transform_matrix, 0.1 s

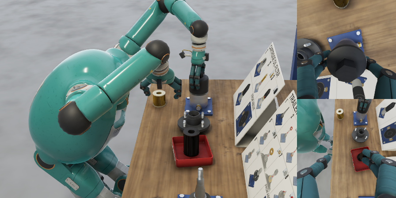R 374 -196 258, -10 54 -83, 98 18 0, 79, tips 0 -49 146, 12 47 147, -12 47 147. L 436 188 127, 0 0 -100, 14 99 0, 75, tips 0 48 145, 12 -45 147, -12 -45 146. Base. Camera 684 -1380 870, -26 85 -46, 96 27 -5
right matrix: -0.145 0.984 -0.099 0.374 0.822 0.176 0.542 -0.196 0.551 -0.003 -0.835 0.258; gripper: 0.079; thumb: 0.000 -0.049 0.146; index: 0.012 0.047 0.147; middle: -0.012 0.047 0.147
left matrix: -0.990 0.143 0.000 0.436 0.143 0.990 0.001 0.188 0.001 0.001 -1.000 0.127; gripper: 0.075; thumb: 0.000 0.048 0.145; index: 0.012 -0.045 0.147; middle: -0.012 -0.045 0.146
base: 0.000 0.000 0.000

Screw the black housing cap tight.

right thumb: 0.000 -0.049 0.145
left matrix: -0.802 0.598 0.000 0.437 0.598 0.802 0.001 0.188 0.001 0.001 -1.000 0.128; gripper: 0.061; thumb: 0.000 0.023 0.142; index: 0.012 -0.024 0.145; middle: -0.012 -0.023 0.144
